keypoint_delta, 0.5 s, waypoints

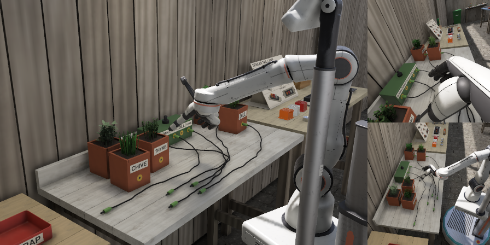R 11 518 1506, -56 67 49, 66 0 75, 136, tips 22 -13 176, 30 146 178, 5 147 178, -18 147 172, -40 145 147. Base. Camera 1573, 0 33 95, 100 0 0

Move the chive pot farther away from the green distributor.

R500500500t500500501i500500500m500500500l500500500 B443630502
